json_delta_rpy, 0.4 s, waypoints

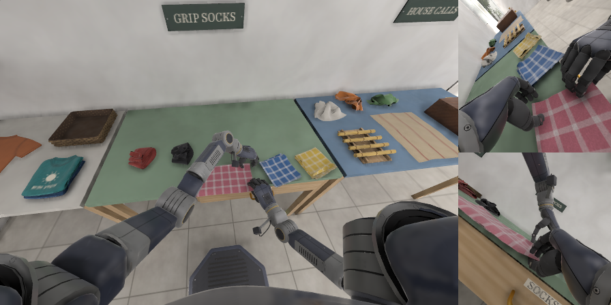R 415 -154 802, 71 23 -67, 63 20 75, 9, tips 16 39 123, 21 63 125, 4 63 125, -13 59 121, -28 61 109. L 523 -156 830, 0 -3 -100, -9 100 -3, 39, tips 15 -20 124, 21 -74 125, 4 -74 125, -12 -75 122, -27 -77 109. Base. Camera 107 -10 1491, 61 -7 -79, -12 -99 0

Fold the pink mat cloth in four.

{"right": {"position": {"x": 0.3, "y": 0.5, "z": 1.7}, "rotation": {"roll": 0.4, "pitch": -1.5, "yaw": 0.5}, "grip": 0.13, "thumb": {"thumb_x": -1.0, "thumb_y": -3.0, "thumb_z": 1.0}, "index": {"index_x": 0.0, "index_y": 1.7, "index_z": 0.0}, "middle": {"middle_x": 0.1, "middle_y": -1.3, "middle_z": -0.3}, "ring": {"ring_x": 0.0, "ring_y": -0.8, "ring_z": 0.0}, "little": {"little_x": 0.0, "little_y": -1.0, "little_z": 0.0}}, "left": {"position": {"x": -0.1, "y": 0.6, "z": -3.7}, "grip": 0.40, "thumb": {"thumb_x": 0.1, "thumb_y": 0.3, "thumb_z": 0.1}, "index": {"index_x": 0.0, "index_y": 0.1, "index_z": 0.0}, "middle": {"middle_x": 0.0, "middle_y": 0.1, "middle_z": 0.0}, "ring": {"ring_x": 0.0, "ring_y": -0.3, "ring_z": 0.0}, "little": {"little_x": 0.1, "little_y": 0.2, "little_z": 0.0}}, "base": {"forward": -0.1, "left": 0.1, "turn_left": 0.0}}
